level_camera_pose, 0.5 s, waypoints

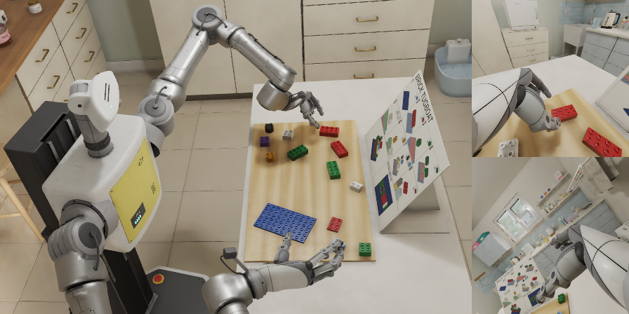R 63 944 729, 51 14 85, 86 -15 -49, 104, tips 9 -10 133, 25 112 135, 7 113 135, -11 113 131. L 153 1145 1399, 54 83 -16, -28 0 -96, 32, tips 13 -18 134, 16 -84 135, 7 -47 80, -11 -43 71. Camera 1216, -8 68 73, 99 11 0
R516736432551514585586485451104t500500500i500500500m500500500r500500500 L538786600554583484472500404032t500500500i500500500m500500500r500500500

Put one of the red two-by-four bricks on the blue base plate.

L543793598554583484472500404026t500497500i500505500m500500499
